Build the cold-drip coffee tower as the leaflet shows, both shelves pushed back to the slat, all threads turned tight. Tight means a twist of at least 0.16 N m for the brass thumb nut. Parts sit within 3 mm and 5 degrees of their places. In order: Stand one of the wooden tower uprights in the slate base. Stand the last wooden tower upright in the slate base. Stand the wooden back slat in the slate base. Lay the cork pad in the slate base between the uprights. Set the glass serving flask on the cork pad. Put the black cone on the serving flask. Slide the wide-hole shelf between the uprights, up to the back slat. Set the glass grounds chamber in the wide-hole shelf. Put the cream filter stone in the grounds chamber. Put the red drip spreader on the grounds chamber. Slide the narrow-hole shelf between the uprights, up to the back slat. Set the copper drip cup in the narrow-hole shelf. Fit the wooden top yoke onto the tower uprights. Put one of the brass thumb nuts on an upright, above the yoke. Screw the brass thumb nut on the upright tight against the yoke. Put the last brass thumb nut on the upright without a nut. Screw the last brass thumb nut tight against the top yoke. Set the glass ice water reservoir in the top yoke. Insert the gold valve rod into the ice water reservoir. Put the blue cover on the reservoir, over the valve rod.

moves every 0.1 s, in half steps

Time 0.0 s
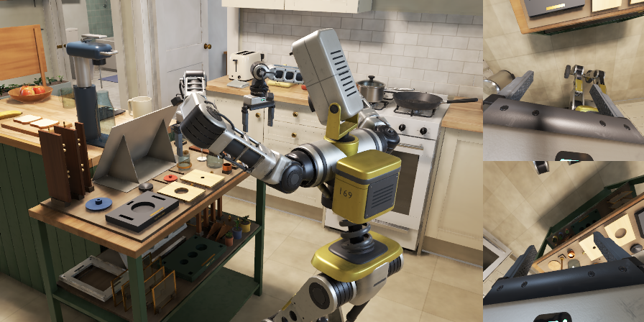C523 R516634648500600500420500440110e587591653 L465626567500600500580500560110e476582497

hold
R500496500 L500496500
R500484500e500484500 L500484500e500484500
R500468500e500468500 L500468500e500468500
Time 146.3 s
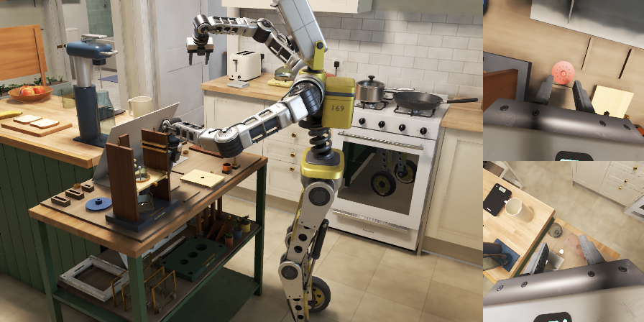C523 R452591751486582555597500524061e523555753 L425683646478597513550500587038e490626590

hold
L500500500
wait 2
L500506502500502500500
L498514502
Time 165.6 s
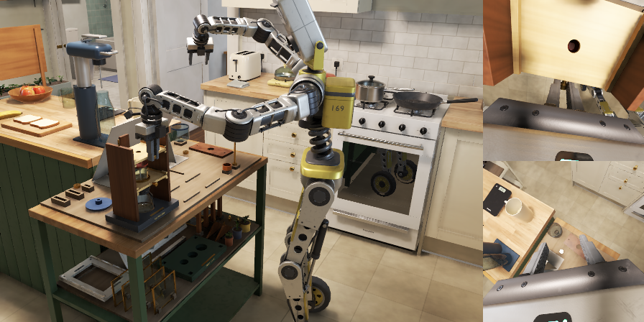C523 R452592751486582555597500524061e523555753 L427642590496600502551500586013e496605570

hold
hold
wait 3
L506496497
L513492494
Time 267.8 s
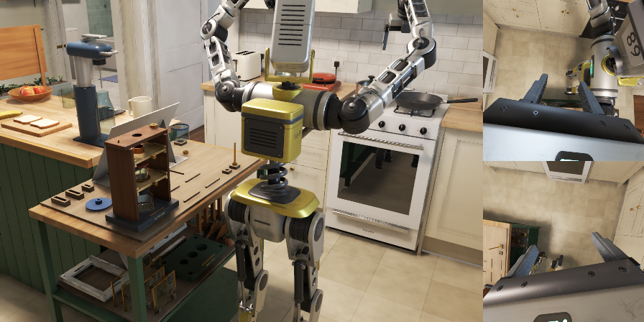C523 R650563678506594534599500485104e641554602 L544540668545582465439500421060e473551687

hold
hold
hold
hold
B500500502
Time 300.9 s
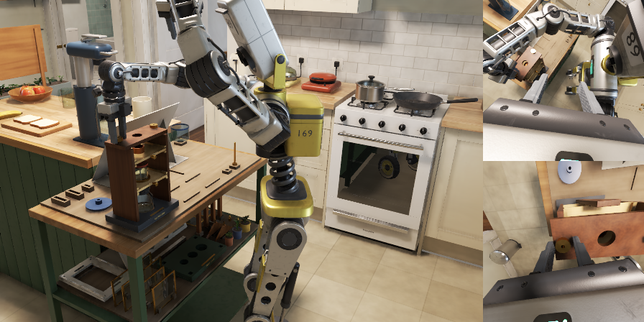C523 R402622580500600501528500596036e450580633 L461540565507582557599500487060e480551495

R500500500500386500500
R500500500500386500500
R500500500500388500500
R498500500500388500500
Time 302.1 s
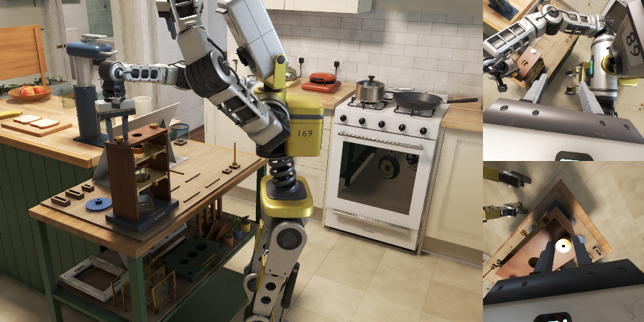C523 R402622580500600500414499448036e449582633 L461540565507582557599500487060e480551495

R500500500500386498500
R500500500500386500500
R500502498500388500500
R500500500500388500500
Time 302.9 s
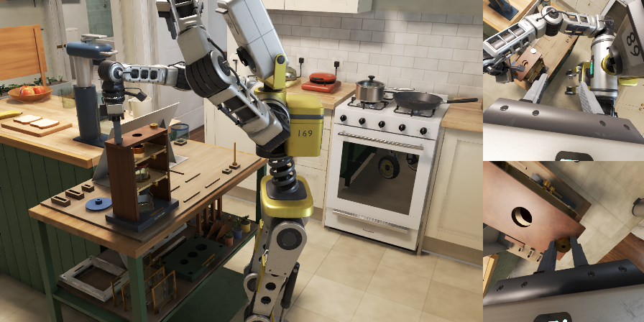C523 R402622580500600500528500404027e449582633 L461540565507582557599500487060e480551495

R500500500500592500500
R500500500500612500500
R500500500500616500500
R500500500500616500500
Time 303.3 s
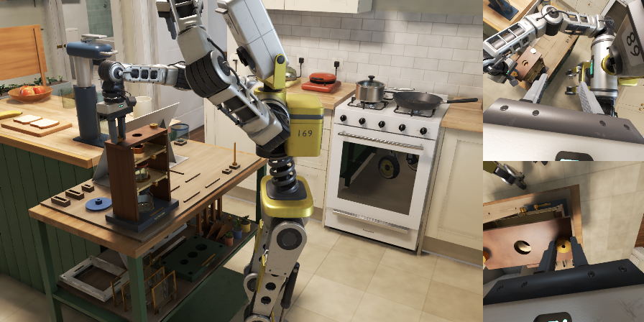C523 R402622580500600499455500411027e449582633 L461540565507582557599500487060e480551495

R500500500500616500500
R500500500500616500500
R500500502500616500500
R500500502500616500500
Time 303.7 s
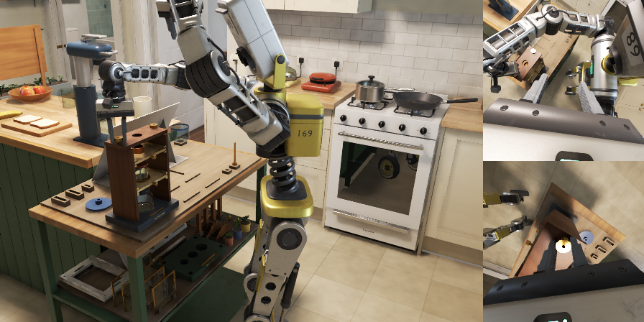C523 R402622580500600499401500485027e449582633 L461540565507582557599500487060e480551495

R500500500500616500500
R500500500500616500500
R500500500500616500500
R500500500500616500500
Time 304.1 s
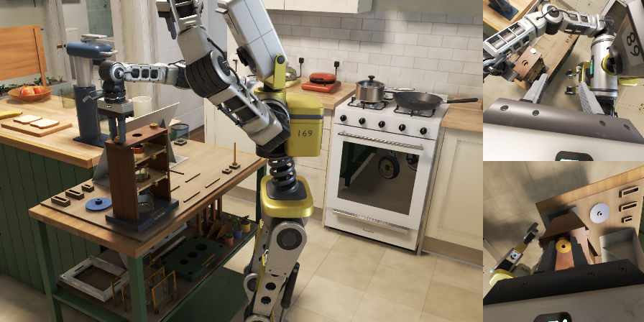C523 R402622580499600500417500556027e449581634 L461540565507582557599500487060e480551495

R500500500500618500500
R500500502500618500500
R500500502500616500500
R500500500500616500500
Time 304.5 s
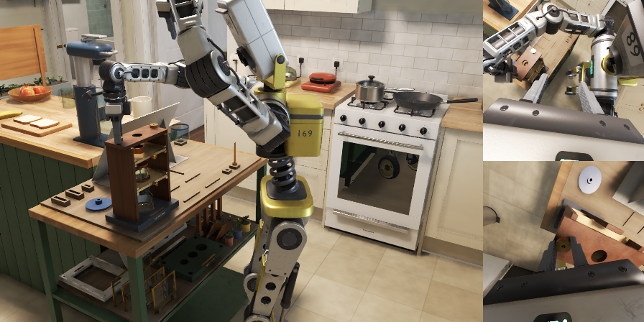C523 R402623580499600500498500600027e449580634 L461540565507582557599500487060e480551495

R500500500500616500500
R500500500500616500500
R500500500500616500500
R500500500500616500500
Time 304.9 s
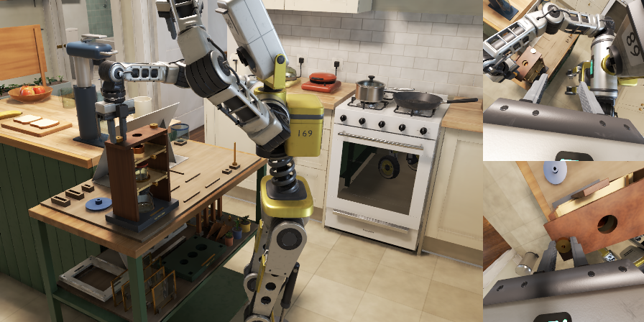C523 R402623580500600500574500567027e450580633 L461540565507582557599500487060e480551495

R500500502500616500500
R500500502500616500500
R500500500500608500500
R500500500500570500500
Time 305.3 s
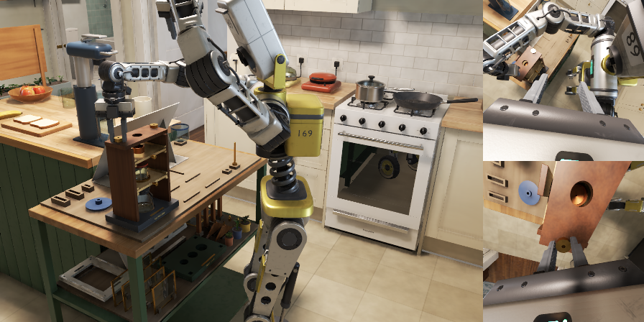C523 R402623580500600500600500495027e450579633 L461540565507582557599500487060e480551495

hold
hold
hold
R500500500500498500510
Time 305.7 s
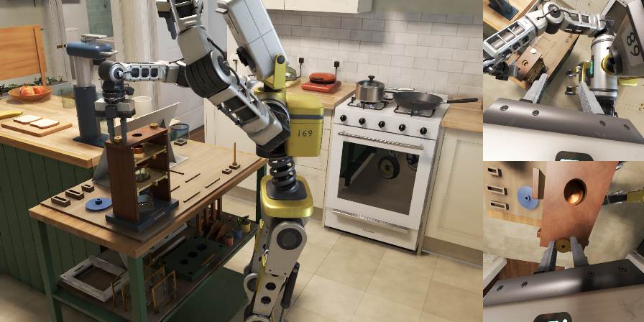C523 R402623580500600500600500490032e450579633 L461540565507582557599500487060e480551495

R500500500500488500509
R500500500500452500500
R500500500500414500500
R500500500500392500500
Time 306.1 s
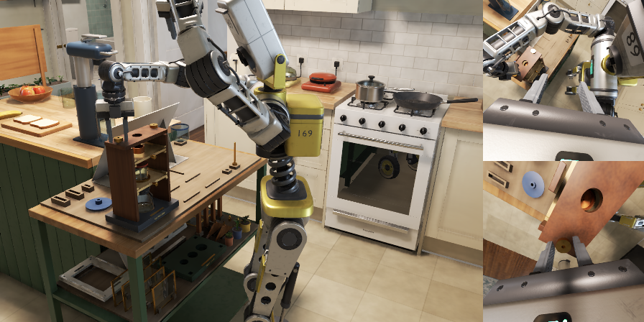C523 R402623580500600500594500533036e450579633 L461540565507582557599500487060e480551495

R500500500500386500500
R500500500500384500500
R498502500500386500500
R498502500500386500500
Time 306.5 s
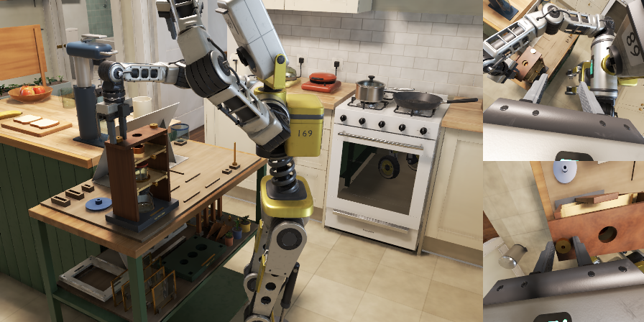C523 R402623580500600500539500592036e450580633 L461540565507582557599500487060e480551495

R500500500500384500500
R500500500500384500500
R500500500500384502500
R500500500500386502500
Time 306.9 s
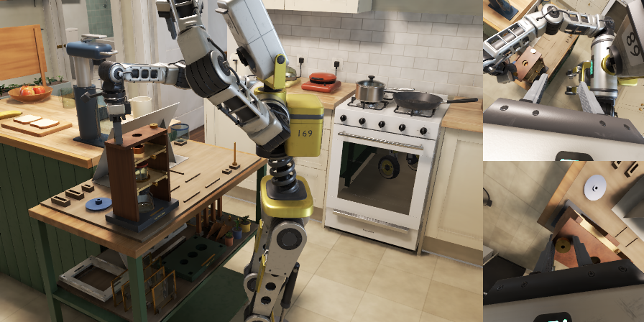C523 R402623580500600500466500594036e449581633 L461540565507582557599500487060e480551495

R500500500500386500500
R500500500500384500500
R500500498500384500500
R500500500500386500500
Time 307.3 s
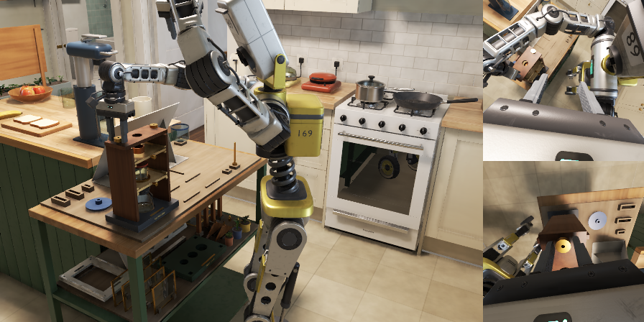C523 R402623580499600500407500537036e449581633 L461540565507582557599500487060e480551495

R500500500500386500500
R500500500500384500500
R500500500500384500500
R500500500500384500500
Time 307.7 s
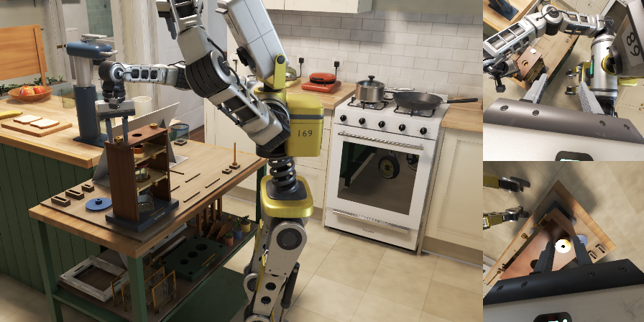C523 R402623580500600499416499446036e449582633 L461540565507582557599500487060e480551495

R500500500500394500482
R500500500500436500500
R500500500502486500500
R500500500502548500500
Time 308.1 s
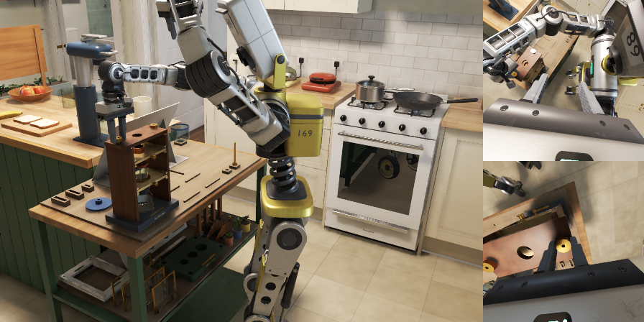C523 R402623580500600500438500422027e449582633 L461540565507582557599500487060e480551495

R500500500500594500500
R500500500500616500500
R500500500500618500500
R500500500500620500500
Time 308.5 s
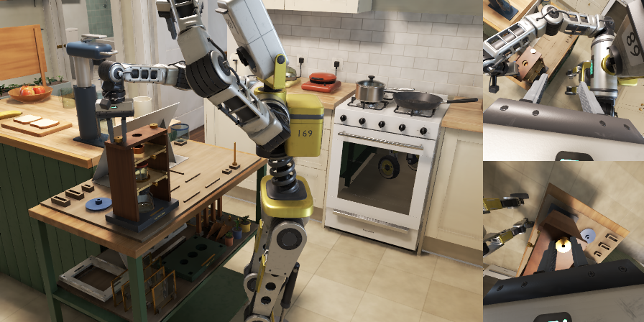C523 R402623580500600500400500493027e449582633 L461540565507582557599500487060e480551495

R500500500500620500500
R500500500500620500500
R500500500500610500500
R498500500500570500500
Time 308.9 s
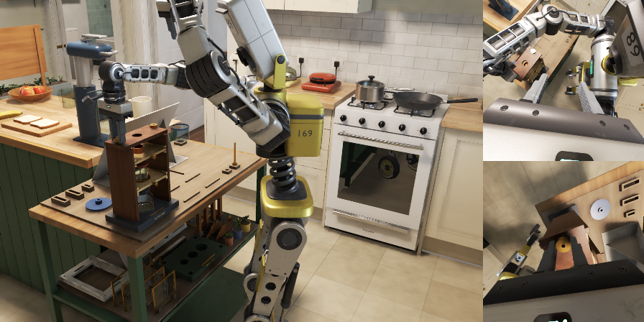C523 R402623580500600500422500562027e449581633 L461540565507582557599500487060e480551495

R498500500500528500500
hold
hold
R498500500500526502500
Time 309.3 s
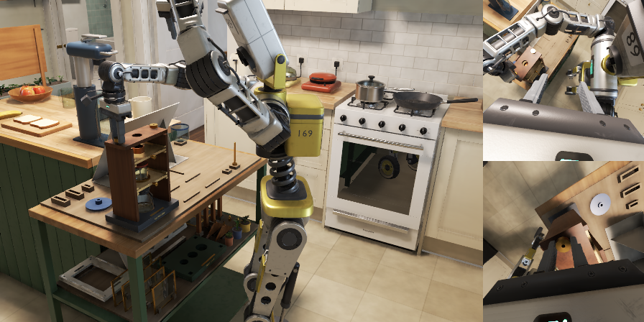C523 R402623580500600500431500573027e449581633 L461540565507582557599500487060e480551495

R498500500500556502500
R498500500500568500500
R498500500500568500500
R498500500500568500500
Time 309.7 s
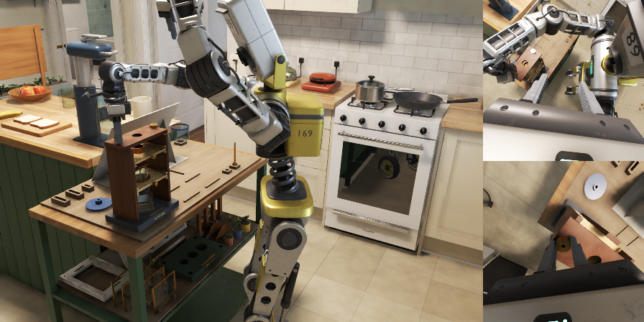C523 R402623580500600500473500596027e449581633 L461540565507582557599500487060e480551495

R498500500500566500500
R498500500500550500500
R500500500500534500500
R500500500500524500500
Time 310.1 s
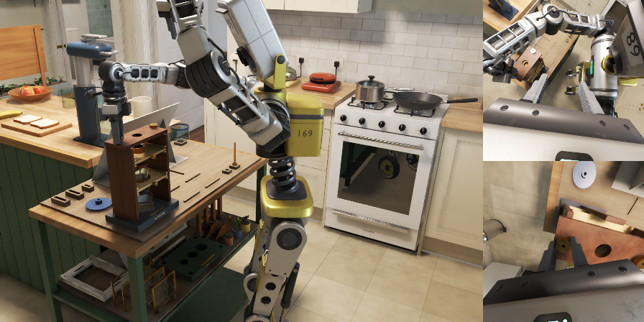C523 R402623580500600500507500600027e450581633 L461540565507582557599500487060e480551495

R498500500500522500500
R498500500500522500500
R498500500500526500500
R500500500500542500500
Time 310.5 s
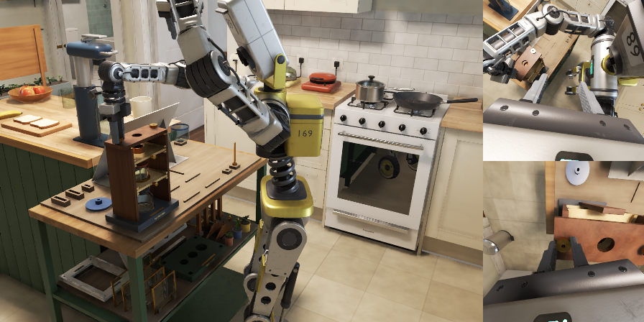C523 R402623580500600500525500597027e450581633 L461540565507582557599500487060e480551495

R500500500500558500500
R500500500502566500500
R498500502500568500500
R498500502500568500500
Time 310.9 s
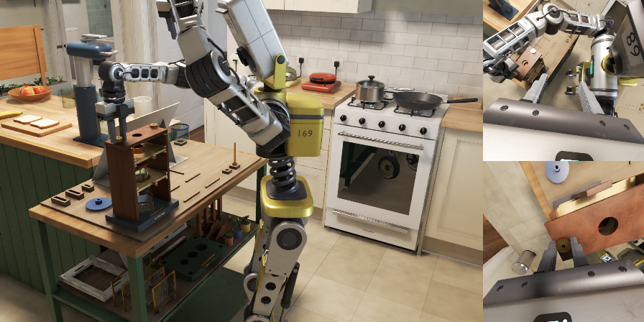C523 R402623580500600500567500574027e450580633 L461540565507582557599500487060e480551495

R498500502500570500500
R500500500502570500500
R500500500502568500500
R500500500500568500500
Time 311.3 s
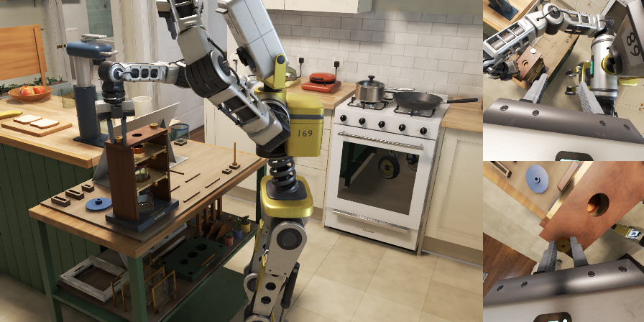C523 R402623580500600500595500532027e450580633 L461540565507582557599500487060e480551495

R500500500500564500500
R500500500500540500500
hold
R500500500500502500500
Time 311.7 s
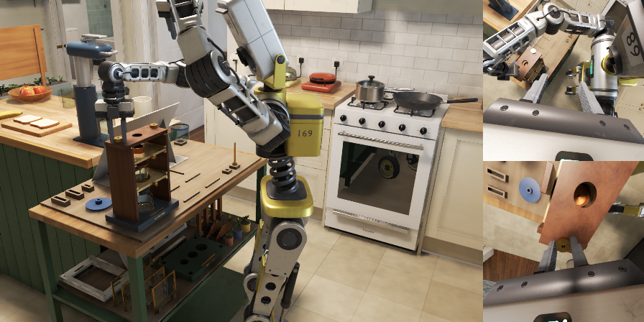C523 R402623580500600500600500508027e450579633 L461540565507582557599500487060e480551495

hold
R500500500500504500500
R500500502500522500500
R500500502500536500500
R498500500500528500500
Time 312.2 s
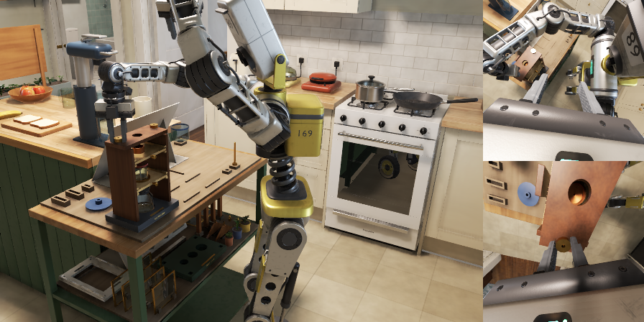C523 R402623580500600500600500498027e450579633 L461540565507582557599500487060e480551495

R498500500500512500500
hold
hold
R500500502500520500500
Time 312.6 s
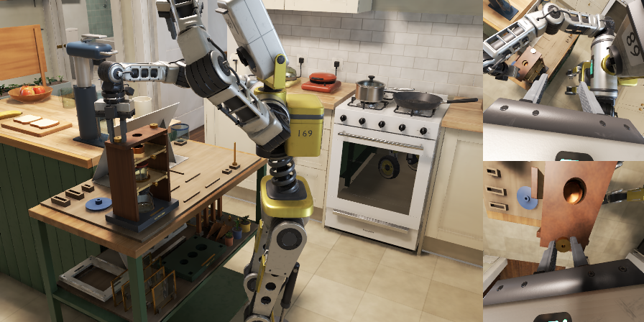C523 R402623580500600500599500489027e450579632 L461540565507582557599500487060e480551495

R500500502500538500500
R500500500500530500500
R500500500500512500500
hold
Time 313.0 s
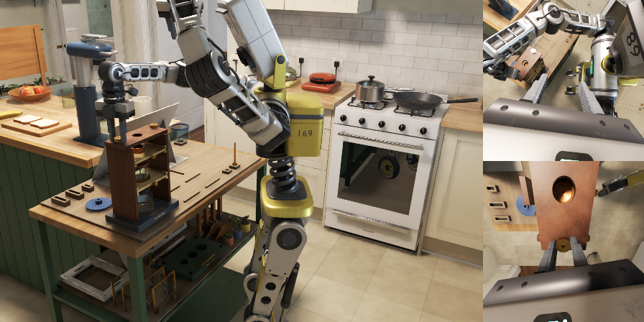C523 R402623580500600500595500470027e450579633 L461540565507582557599500487060e480551495

hold
R498500500500498500510
R498500500500488500509
R500500500500454500500
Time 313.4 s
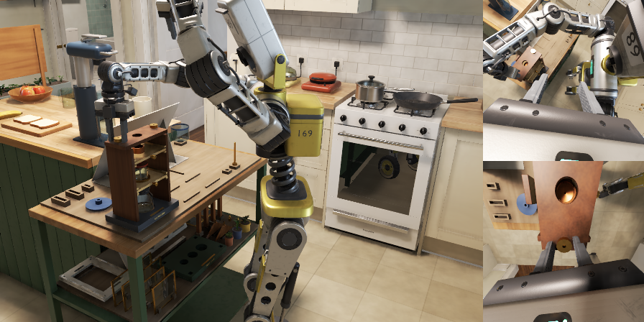C523 R402623580500600500597500477036e450579632 L461540565507582557599500487060e480551495

R502500500500420500500
R502500500500400500500
R500500500500394500500
R500500500500392500500
